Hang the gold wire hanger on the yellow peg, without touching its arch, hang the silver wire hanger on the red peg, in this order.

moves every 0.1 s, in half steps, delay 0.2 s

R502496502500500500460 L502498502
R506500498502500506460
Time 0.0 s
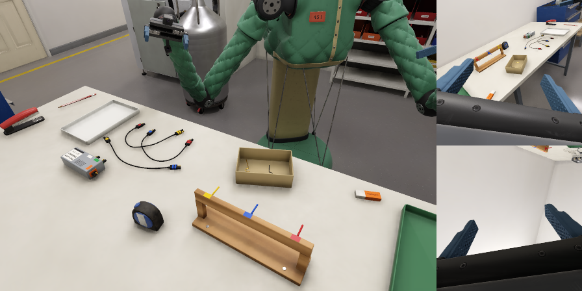C539 R458566460515509402593531517110e473671569 L637568417404516476484540590110e725656502

R514508491503498516460
R523516479504496530460
R534526466508494546460
R540532460511492555460
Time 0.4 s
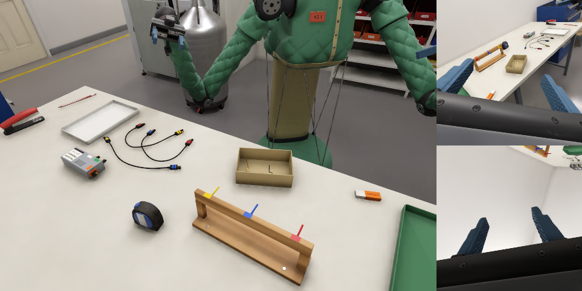C539 R459567458516512402590538519070e472670570 L636568417404516476485540590110e725656502

R544536458513488557468
R546538458513486559500
R546538456513484559500
R546536456513480559500
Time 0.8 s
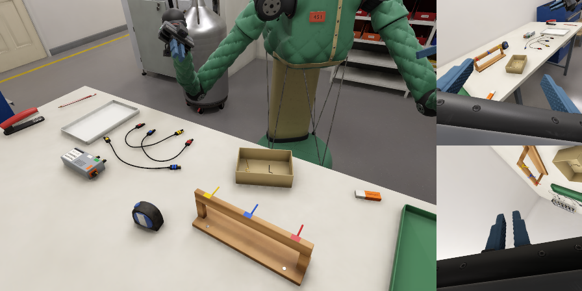C539 R468575449515526405566569529013e463663575 L636568417404516476485540590110e725656502

R544534458513478557500
R544536456513476557500
R544536456513476555500
R546536456513472555500
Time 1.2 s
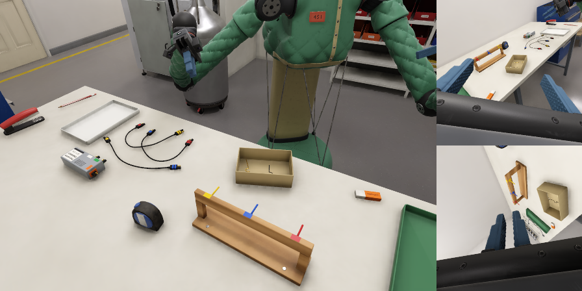C539 R478584438514542410525586544013e449649577 L636568417404516476485540590110e725656502

R546536456513470553500
R546538456513468551500
R544536456514466549500
R542534460514466545500
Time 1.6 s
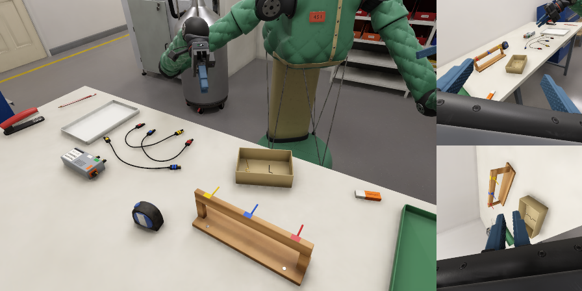C539 R487593428512556418480582553013e435628572 L636568417404516476485540590110e725656502

R538530466512470539500
R534526470510472535500
R527520475509478526500e474370451
R517512487507484516500
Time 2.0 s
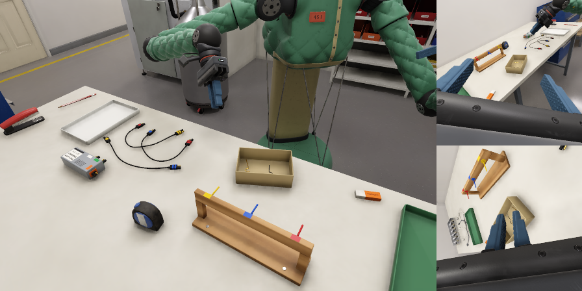C539 R496602419510567427443564551013e424601562 L636568417404516476485540590110e725656502

R510510493505488512500e498458470 L502496504
R508508492503488512500e506502470
R510508493503488510500e514542467
R514510491503488510500e520568463
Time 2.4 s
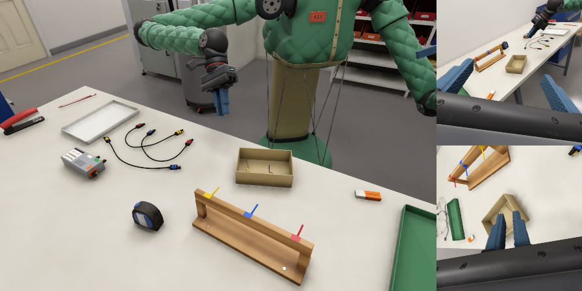C539 R499606415509572431429553546013e420581554 L636568417404516476485540590110e725656502

R517512489505488512500e524580457
R521518481507482518500e537602444
R529530471511470527500e550614426
R538540464514462533500e555590411
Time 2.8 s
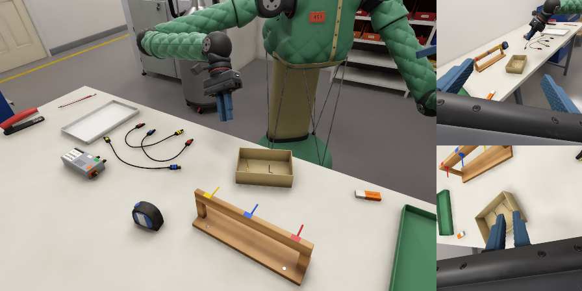C539 R502609412508576435420544541013e423589548 L636568417404516476485540590110e725656502

R542546458514458537500e553562409
R546550456516454535500e553550411
R544550460516454533500e550538416
R536542466513460527500e546532430
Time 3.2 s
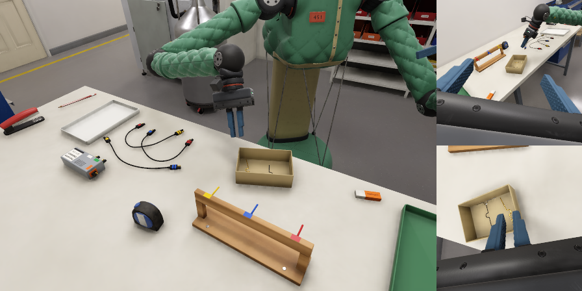C539 R510619403507584446403519517013e433607532 L636568417404516476485540590110e725656502

R523528477509472518500
R515516489505484510500
R508504496502492504500
hold
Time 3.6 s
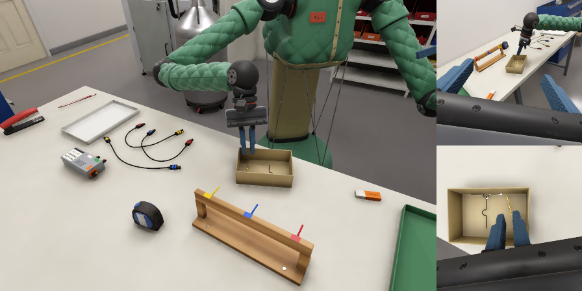C539 R516628396504590456400501492013e441613518 L637568417404516476485540590110e725656502

hold
hold
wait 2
R500494504
hold
